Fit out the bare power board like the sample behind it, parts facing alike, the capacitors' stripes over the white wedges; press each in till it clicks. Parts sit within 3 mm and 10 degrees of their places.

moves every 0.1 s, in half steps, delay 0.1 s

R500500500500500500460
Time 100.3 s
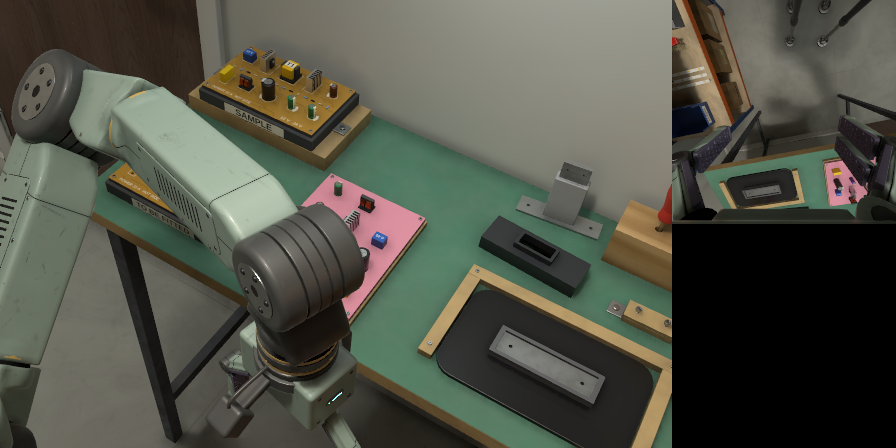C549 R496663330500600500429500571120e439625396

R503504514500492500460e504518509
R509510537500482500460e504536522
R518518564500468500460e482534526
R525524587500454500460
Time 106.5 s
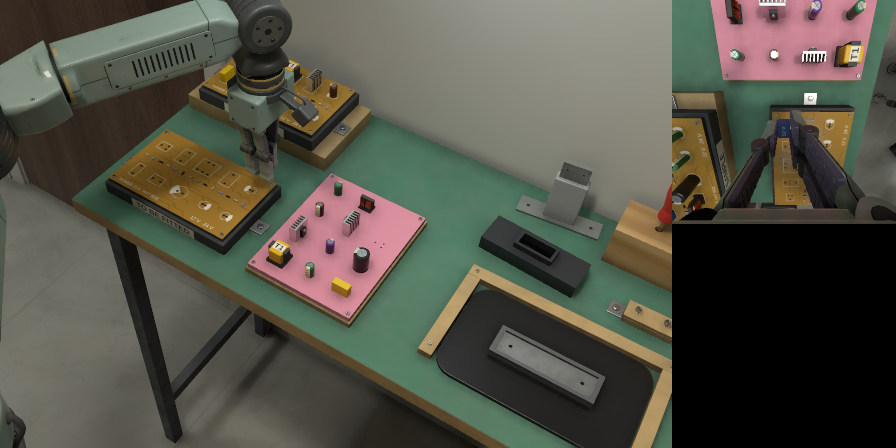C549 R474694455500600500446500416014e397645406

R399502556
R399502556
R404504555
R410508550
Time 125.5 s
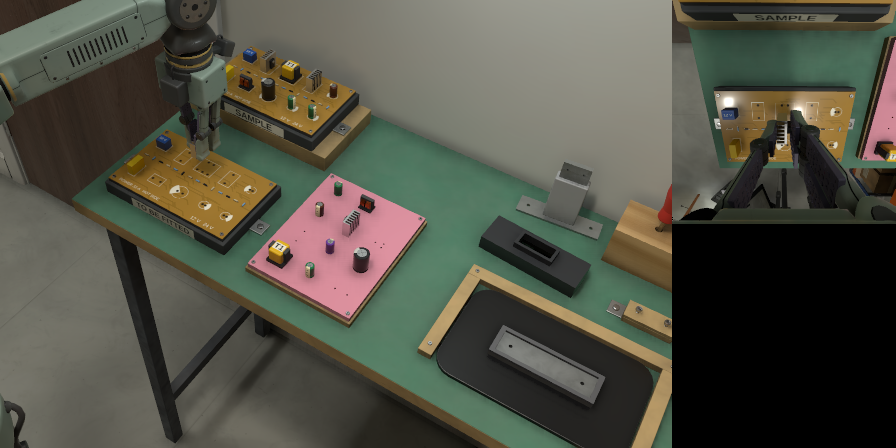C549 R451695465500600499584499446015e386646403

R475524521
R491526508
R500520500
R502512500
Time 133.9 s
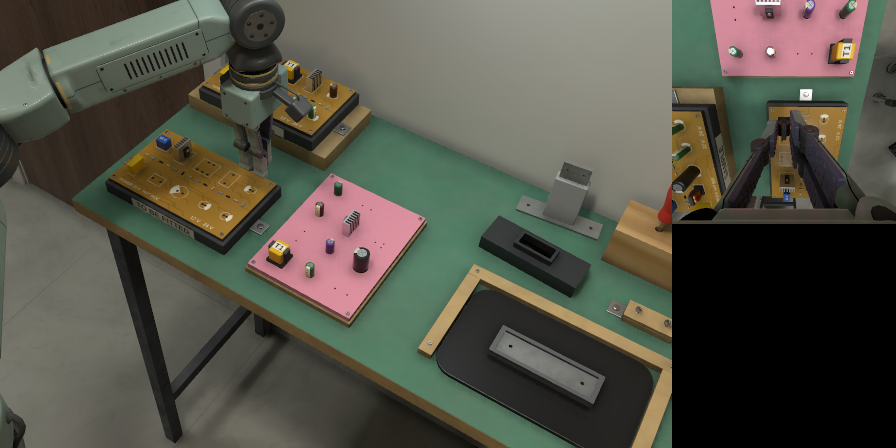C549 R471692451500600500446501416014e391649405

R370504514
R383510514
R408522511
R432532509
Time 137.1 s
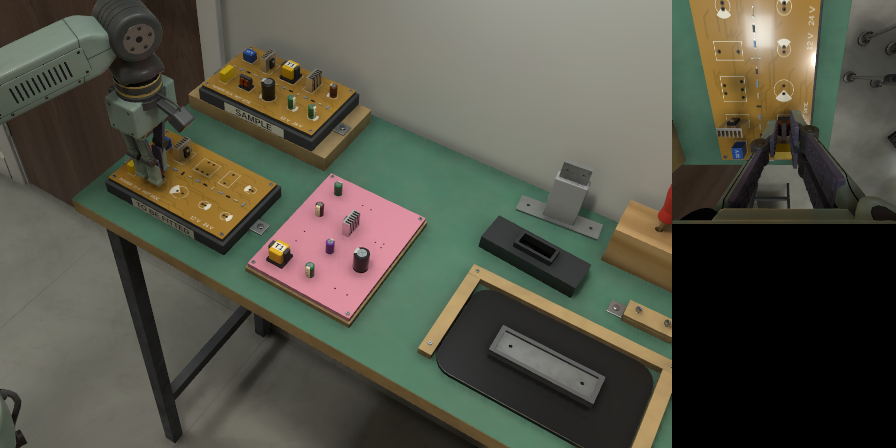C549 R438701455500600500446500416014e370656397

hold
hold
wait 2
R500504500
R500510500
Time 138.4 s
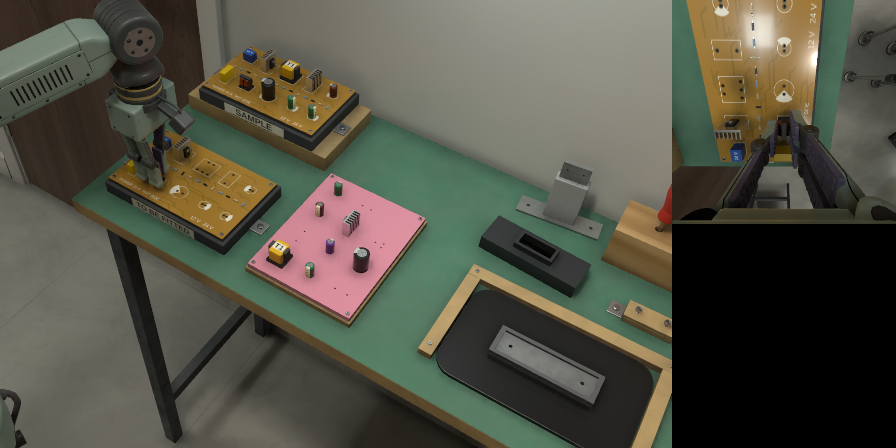C549 R438703455500600500446500416014e370657398

R500532500
R500530500
R500514500
R500500500
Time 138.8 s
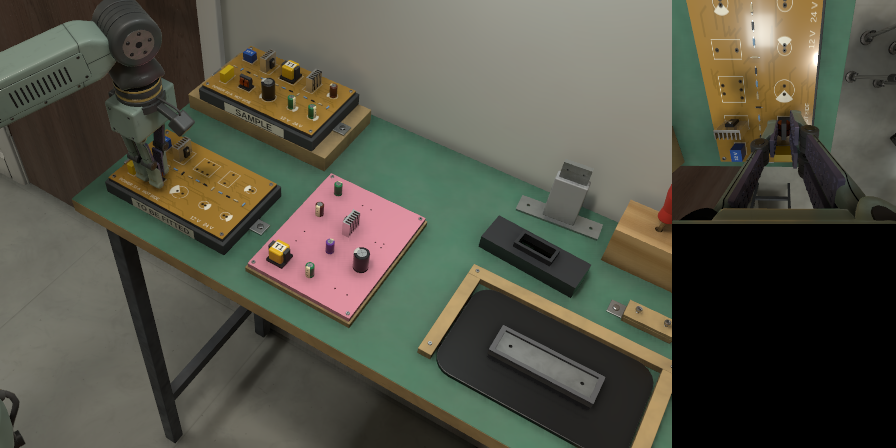C549 R438703455500600501447501415014e370657397

R500498500
R500496500
hold
hold
R502496500500500500510
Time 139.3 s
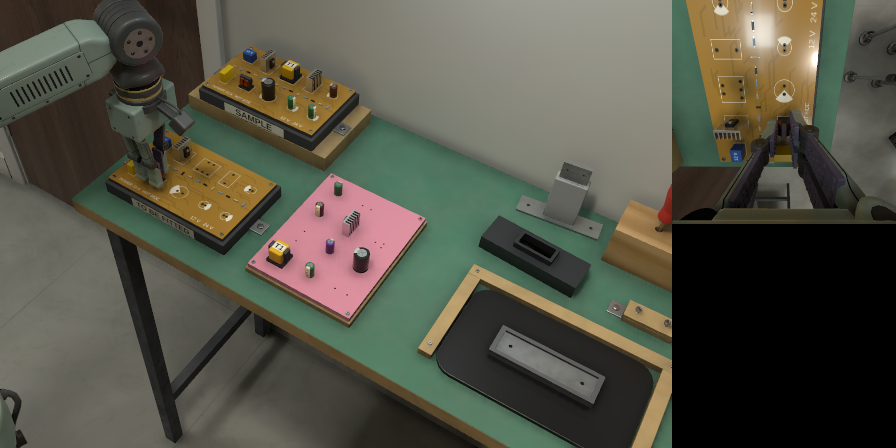C549 R438703455500600500447500415014e370657397

R500496500500502500509
R500498500
hold
R500490500
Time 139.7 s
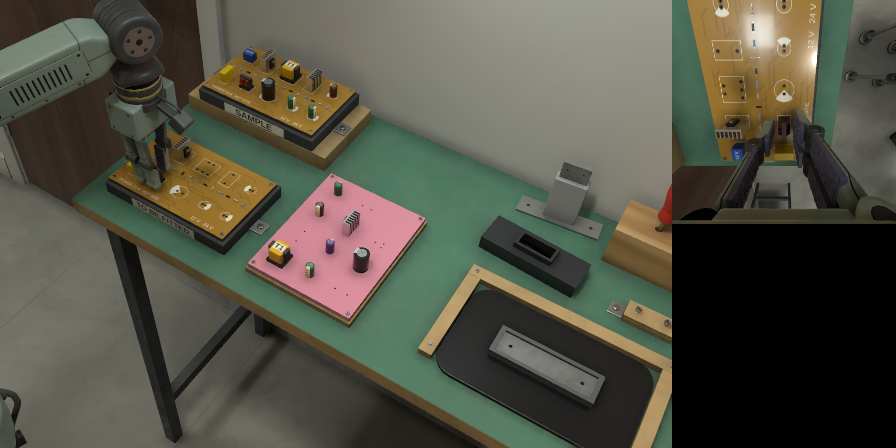C549 R438703455500600500446500416023e370657397

R500468500
R511458492500500500512
R527466481
R550480464
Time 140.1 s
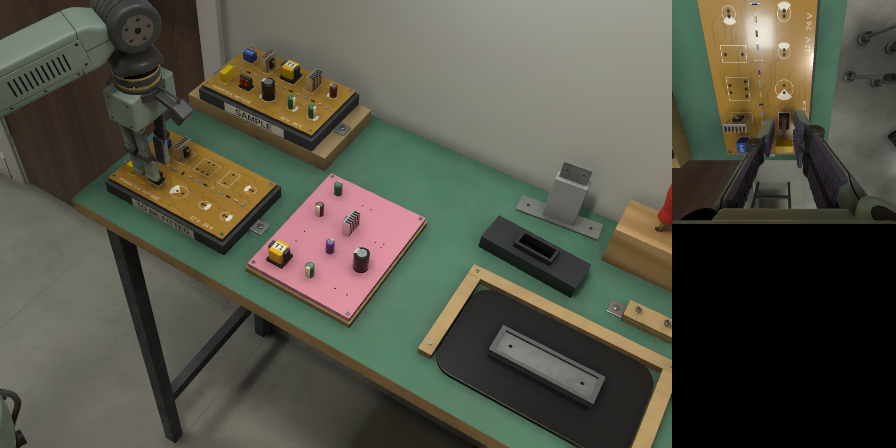C549 R439696454500600500446500416025e371653398

R570486450
R584492439
R593498432
R597500429
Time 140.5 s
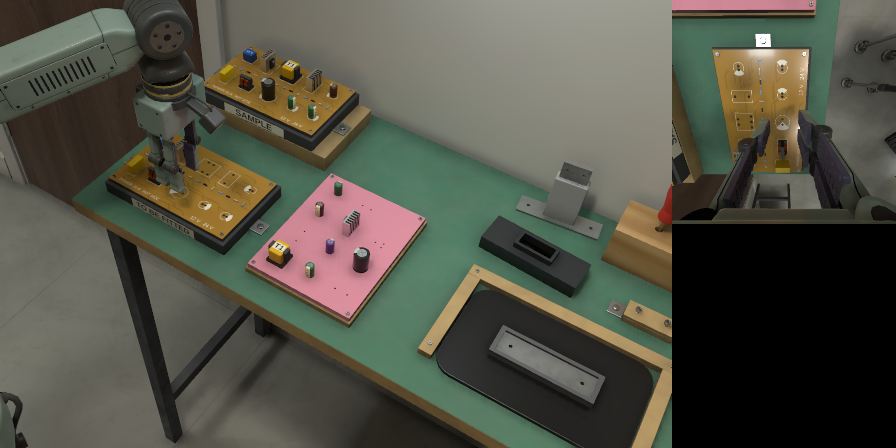C549 R455694443500600500446500416035e378650401

R600500428
R595502431
R587508435
R575514445
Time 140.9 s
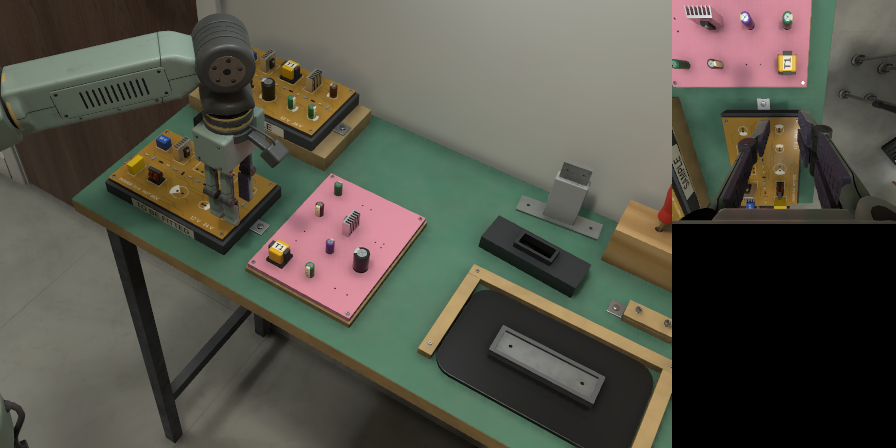C549 R475694428499600501446500416035e391648405

R559518458
R540520472
R516520487
R504516497
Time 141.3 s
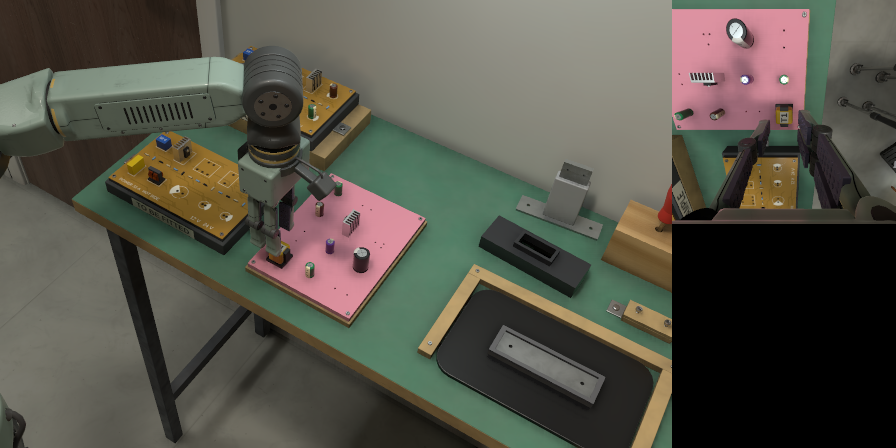C549 R486698420499600500446500416035e398649407

R500510500
hold
hold
hold
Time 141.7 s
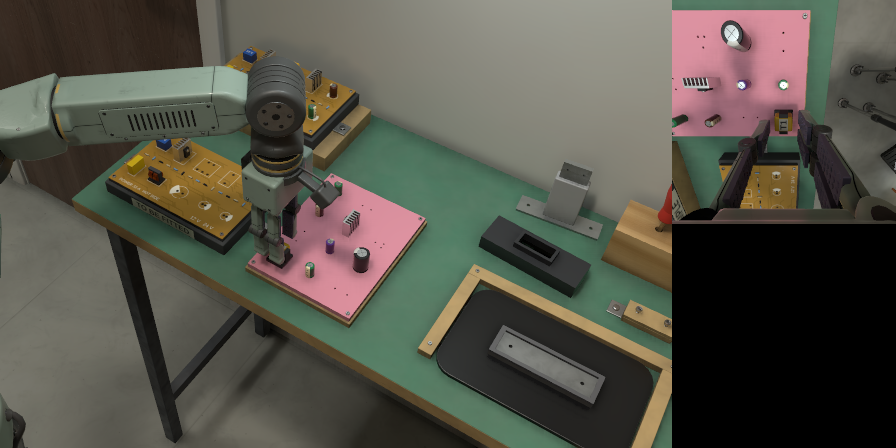C549 R487700420500600500446500416035e398649407

R500518502
R500536502
R500532500
R498518500
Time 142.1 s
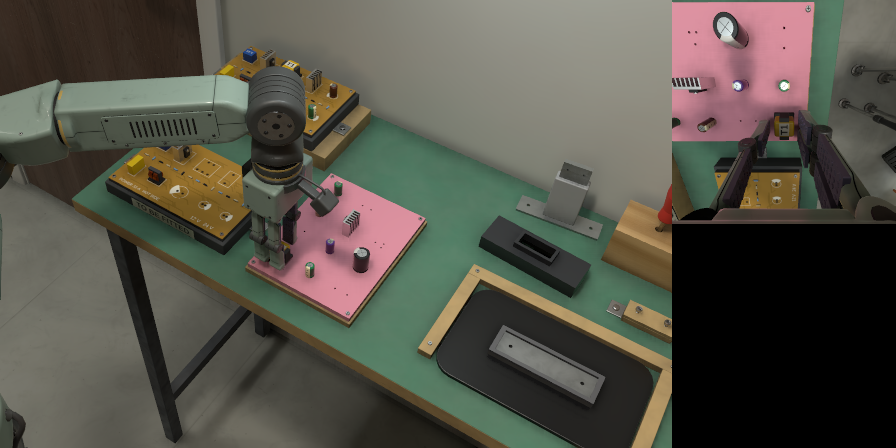C549 R487705420500600500446500416035e397652408

hold
R500502500
hold
R500500500500498500478
R500500500
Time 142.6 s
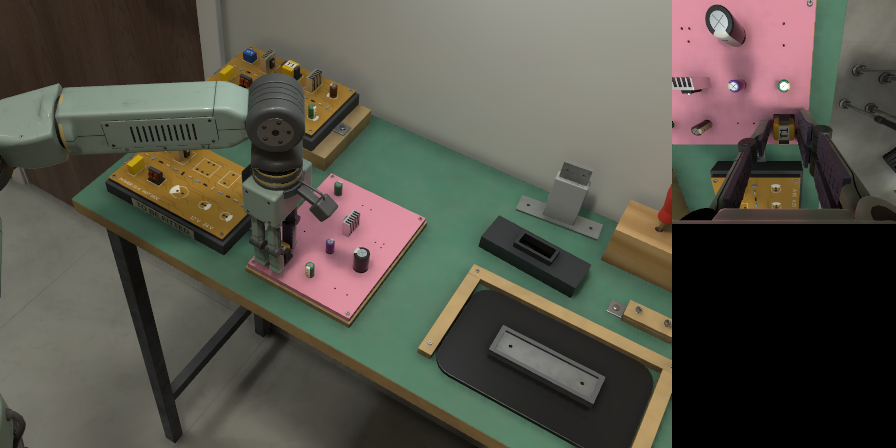C549 R486706420500600500446500416035e397652408

R500500500500500500500
hold
hold
hold
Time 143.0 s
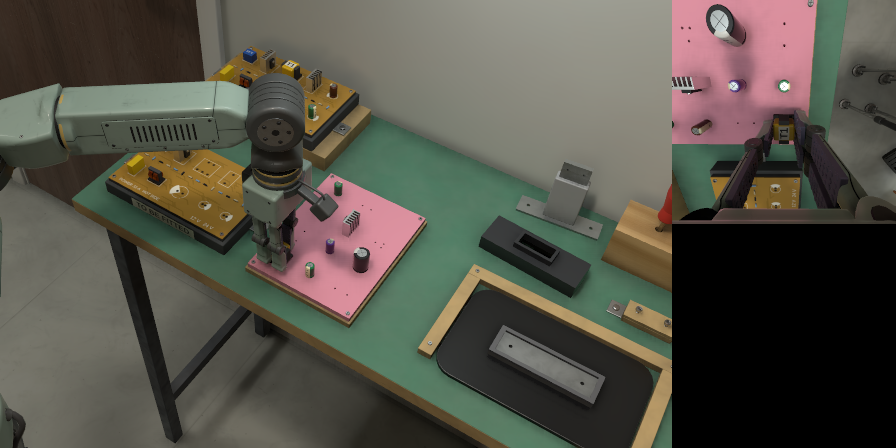C549 R486706420500600500446500416024e397652408

hold
hold
hold
hold
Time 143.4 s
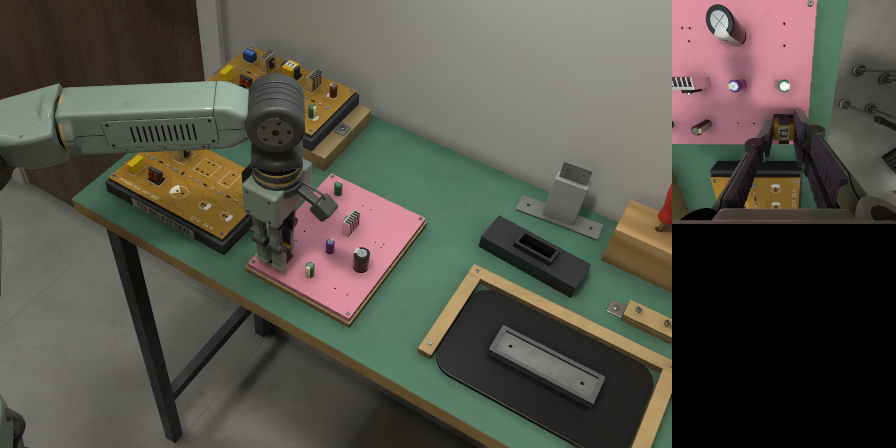C549 R486706420500600500446500416024e397652408

hold
hold
R500476500
R498452502
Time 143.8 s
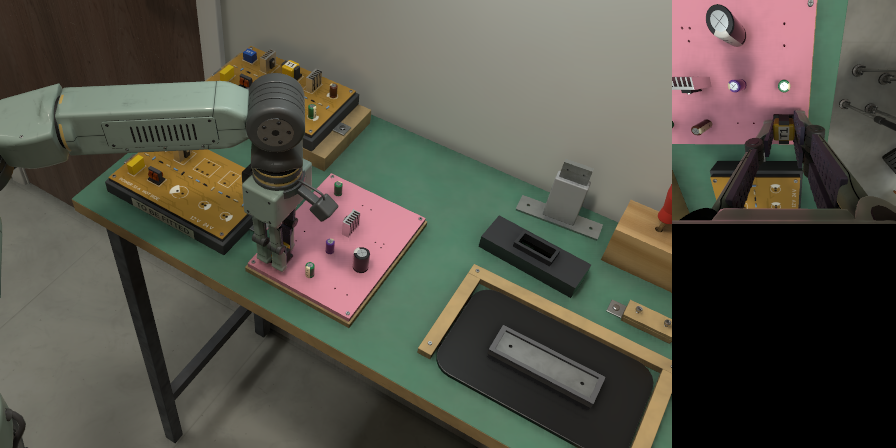C549 R486704420500600500446500416024e397652408

R485436519
R469440542
R452458568
R437478587
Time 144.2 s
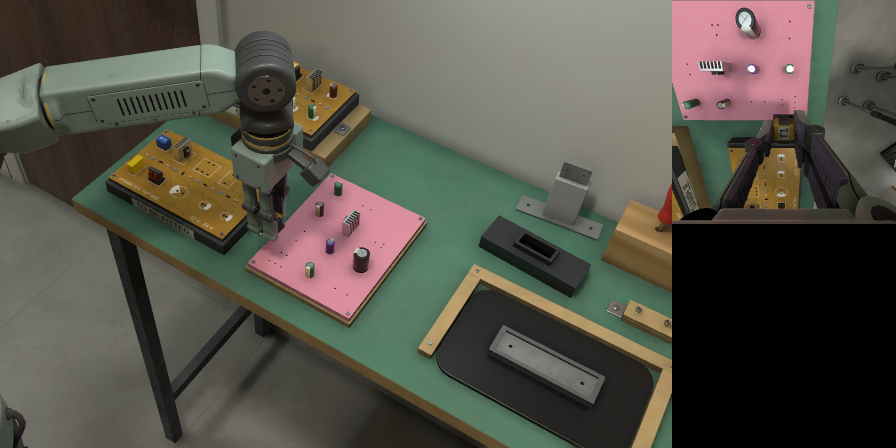C549 R480692429500600500446500416024e394647406

R429494599
R424500606
R426504604
R434510592
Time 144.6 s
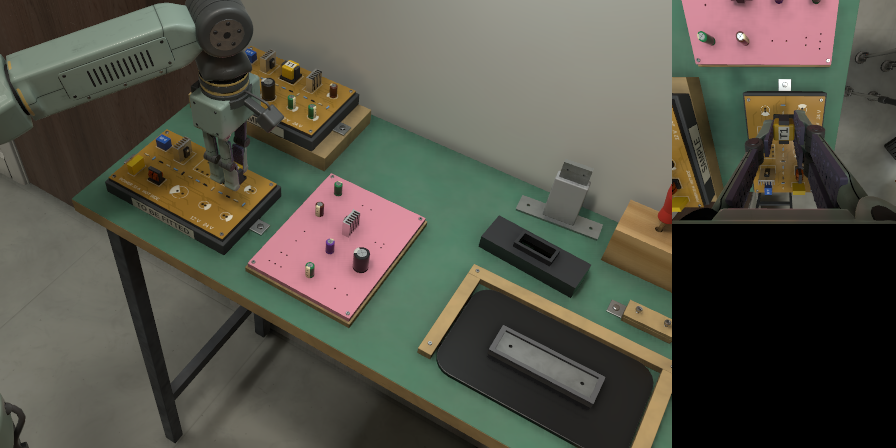C549 R465692450500600499446500416024e389649405

R447522575
R462534556
R479536530
R494532509
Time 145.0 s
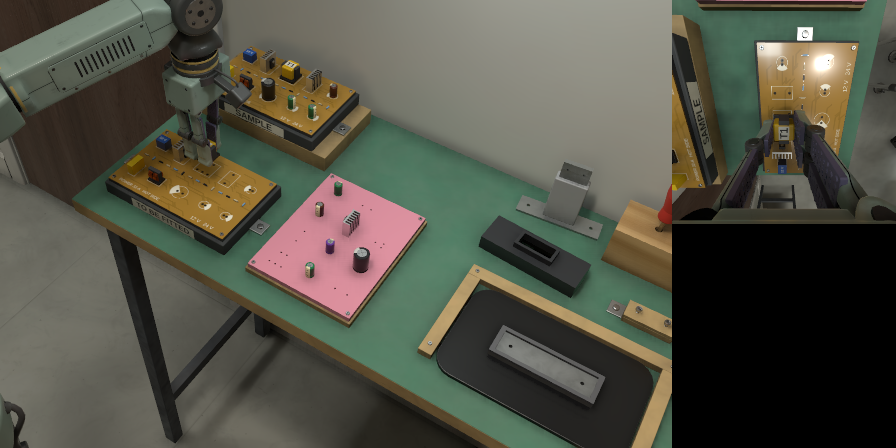C549 R456698462500600500446500416024e388653405

R500520500
R502512500
hold
hold
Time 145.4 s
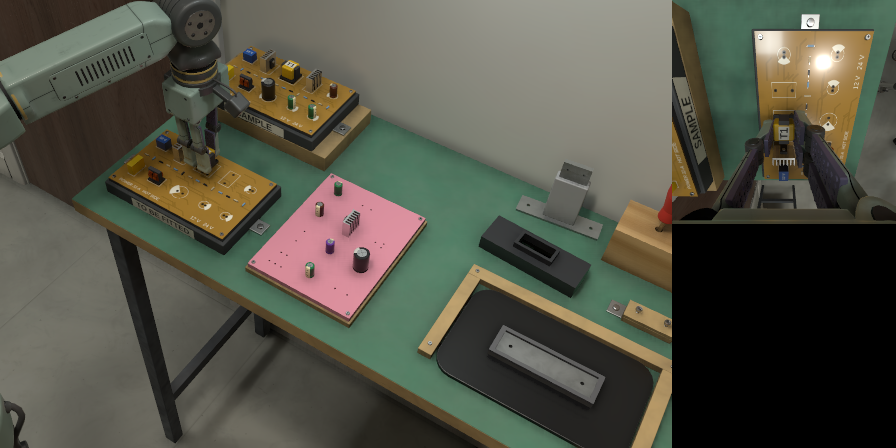C549 R456701463500600500446500416024e387654406

hold
R500500500
R500504500
R500510500
R500514498
hold
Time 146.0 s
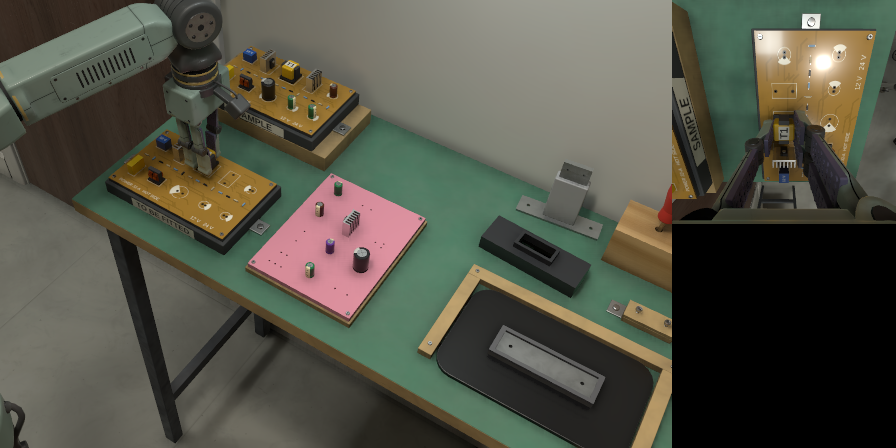C549 R456702462500600500446500416024e387655406

R500504500
hold
hold
R500520500
R500534500
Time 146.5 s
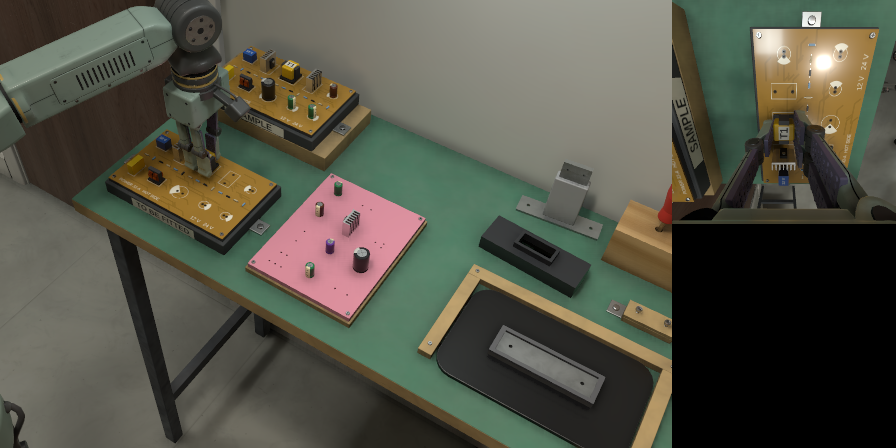C549 R456703462500600500446500416024e387655406

R500538500
R500536500
R500518500
R500500500
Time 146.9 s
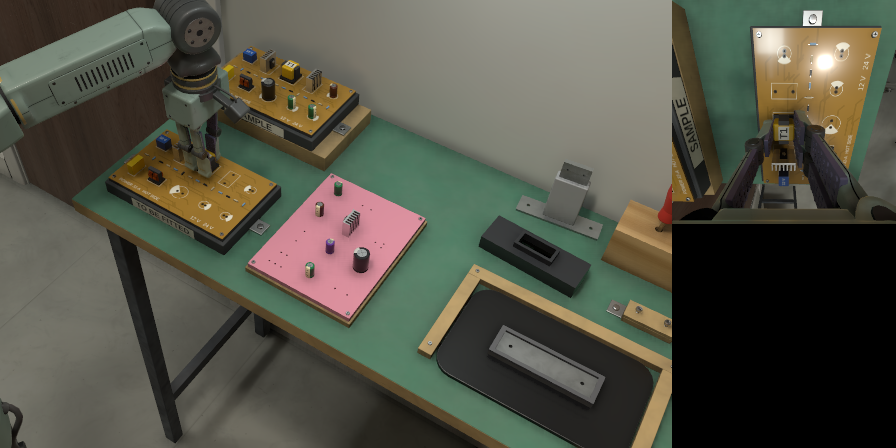C549 R456703462500600501446501416024e387656406

R500496500
hold
hold
R500496500498500500510
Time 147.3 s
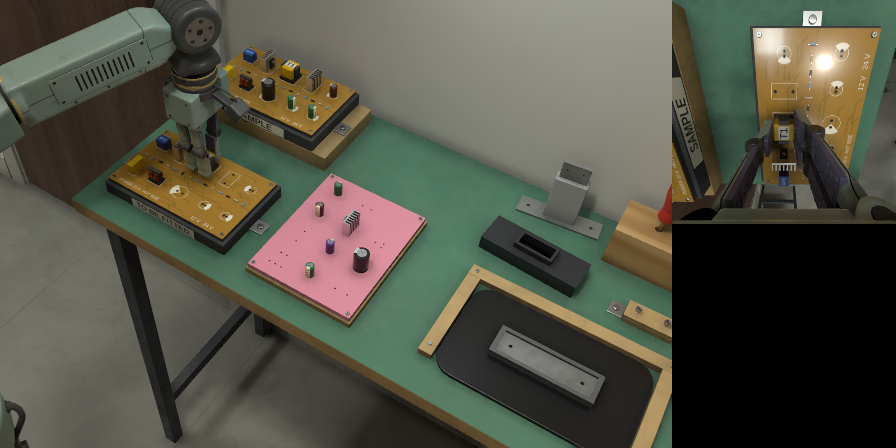C549 R456703462500600501446501416024e387655405

R500496500498500500508
hold
hold
R500490500
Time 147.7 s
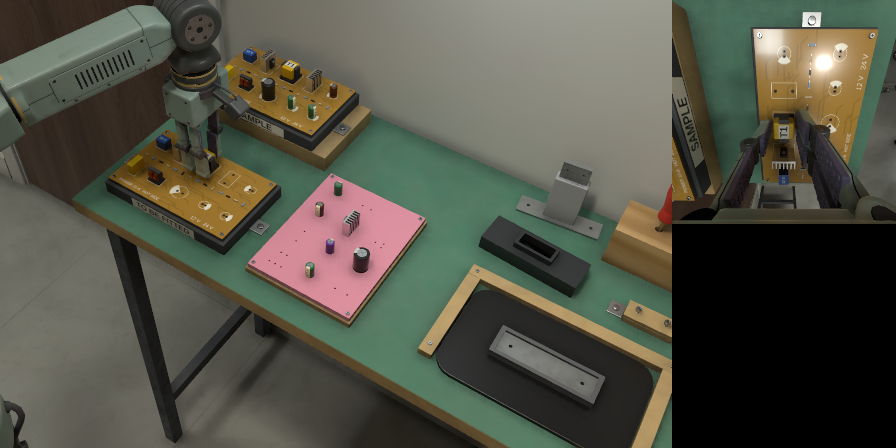C549 R456702463500600500446500416032e387655406

R500470498
R511460492
R528464478
R550474462
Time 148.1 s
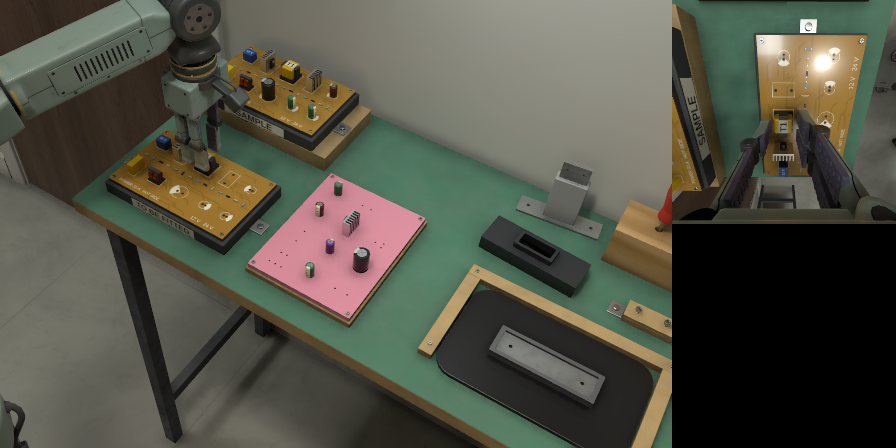C549 R457696461500600500446500416032e389652405

R569484446
R585490435
R595496429
R599500422
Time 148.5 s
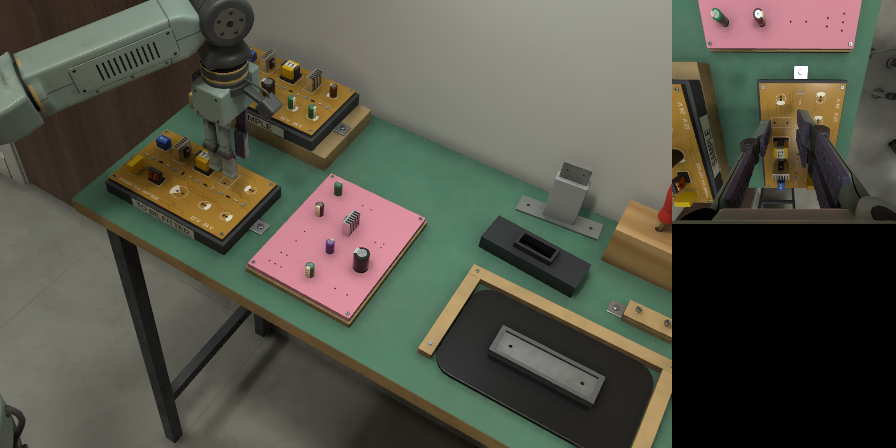C549 R473693450500600500446500416032e397649407

R599502422
R598500425
R598500427
R596502425
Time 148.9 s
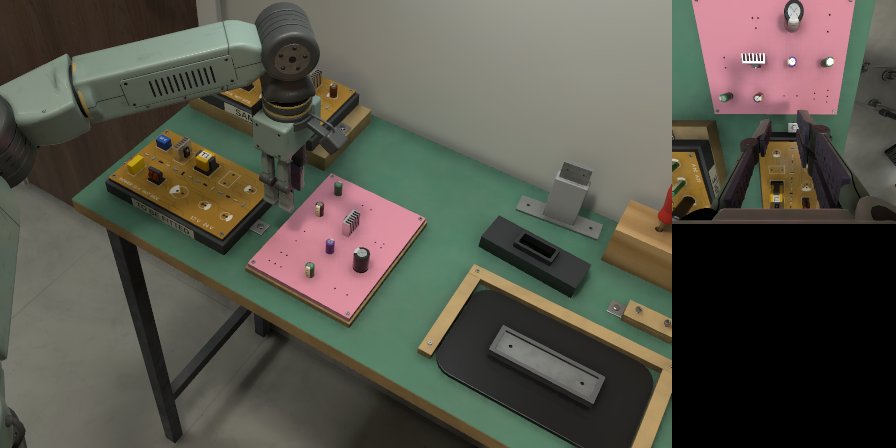C549 R494693434500600500446500416032e411647409

R591506430
R577510443
R561516454
R537518471
